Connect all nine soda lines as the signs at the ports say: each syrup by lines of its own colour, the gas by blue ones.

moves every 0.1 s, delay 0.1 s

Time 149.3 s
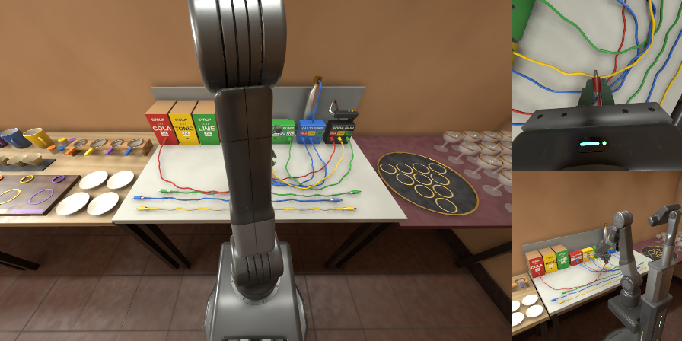C546 R517630386537590521551499414013e495511312 E500546

R463500528500481501500
R462501527500481500500
R462501527501481500500
R462502527501481501500
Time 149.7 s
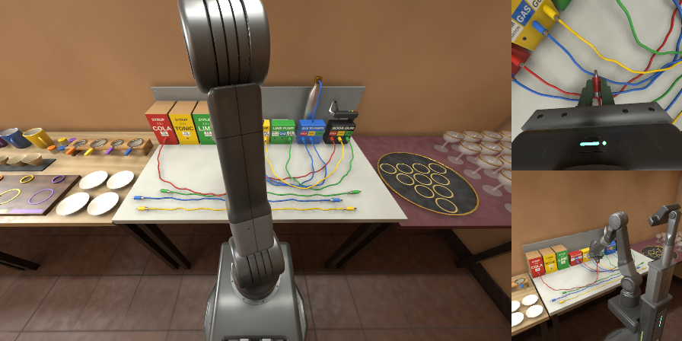C546 R501630399530591530573499432013e491513317 E500546

R463502526500481501500
R463503527500482500500
R463504527500482500500
R463505527500481501500
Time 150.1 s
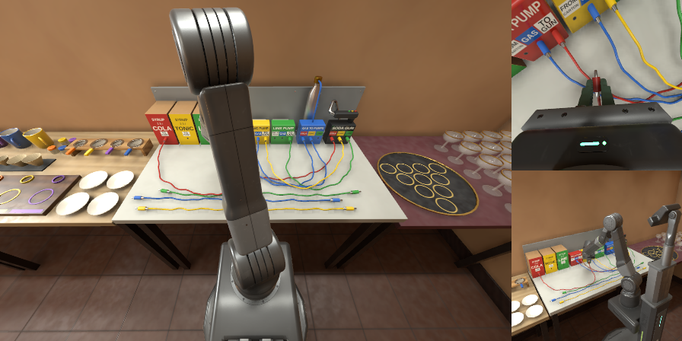C546 R484631411520591538589499455013e485516323 E500546

R463504526500481501500
R466504525500482501500
R470505524500484500500
R479507522501486500500
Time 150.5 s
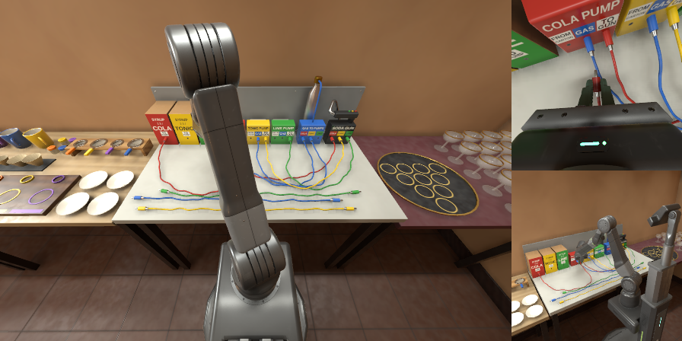C546 R469634423508591541598499482013e480520331 E500546

R488509520501489501500
R495509518500493501500
R499508515500496500500
R501505509
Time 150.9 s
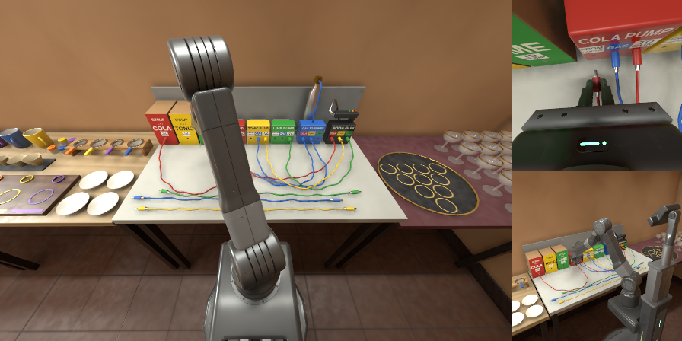C546 R462638432501591542600500499013e476525339 E500546

hold
R501499499
hold
hold
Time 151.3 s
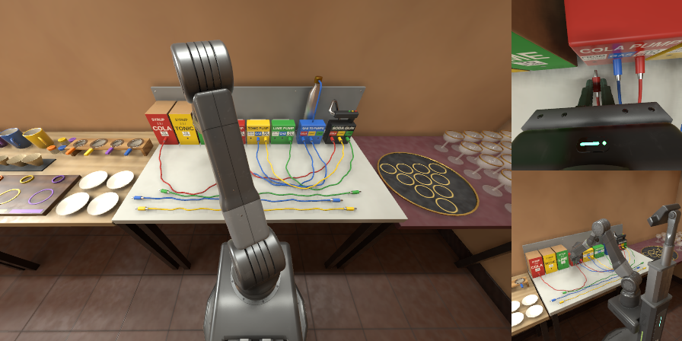C546 R462639435500591542600500500013e476527341 E500546

hold
hold
R501499498
R502499498
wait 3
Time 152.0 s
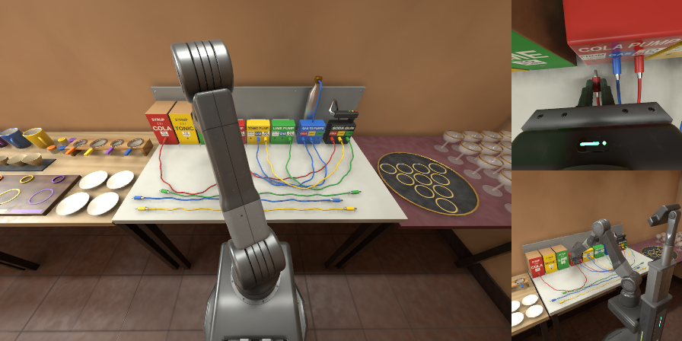C546 R462639434500591542600500500013e476526341 E500546

R500497504501499500500
R500495510
R500496512
R500498511501500501500
R500500510
